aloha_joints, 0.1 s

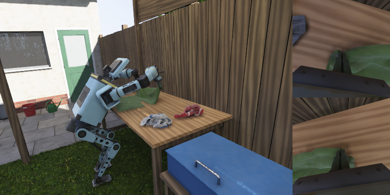R joints 150 33 -94 78 92 -87 46, 670 -215 376, 37 0 -93, -2 -100 0, 4. L joints 143 33 -91 92 86 -85 57, 634 162 316, 36 -1 -93, -3 -100 0, 3. Torso joints 246. Base. Camera -327 -1699 776, 46 84 -28, 87 -50 -6
[2.489, 0.584, -1.590, 1.599, 1.496, -1.489, 0.996, 0.02, 2.610, 0.579, -1.642, 1.362, 1.599, -1.521, 0.798, 0.03, 0.246, 0.000, 0.000, 0.000]

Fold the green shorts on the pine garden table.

[2.494, 0.589, -1.589, 1.613, 1.496, -1.492, 1.005, 0.01, 2.616, 0.586, -1.640, 1.378, 1.599, -1.524, 0.806, 0.00, 0.246, -0.024, 0.000, -0.002]
